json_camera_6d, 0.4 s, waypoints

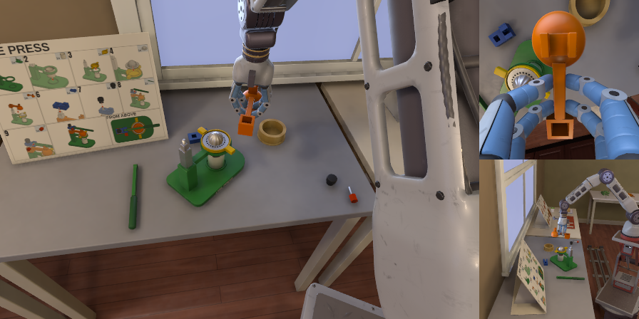R 25 -132 757, -6 64 77, 99 15 -5, 8, tips 18 -11 146, 18 13 146, -18 12 146, -18 -11 146. Base. Camera 1565, 6 -64 -76
{"arm": {"position": [0.025, -0.132, 0.757], "rotation": [0.148, -0.754, 0.640, 0.987, 0.152, -0.049], "gripper": 0.008, "thumb": [0.018, -0.011, 0.146], "index": [0.018, 0.013, 0.146], "middle": [-0.018, 0.012, 0.146], "ring": [-0.018, -0.011, 0.146]}, "base": [0.000, 0.000, 0.000]}

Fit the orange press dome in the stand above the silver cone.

{"arm": {"position": [-0.078, -0.114, 0.699], "rotation": [0.548, -0.619, 0.562, 0.834, 0.457, -0.310], "gripper": 0.000, "thumb": [0.018, 0.012, 0.133], "index": [0.018, -0.022, 0.126], "middle": [-0.018, -0.020, 0.127], "ring": [-0.018, 0.021, 0.126]}, "base": [0.000, 0.000, 0.000]}
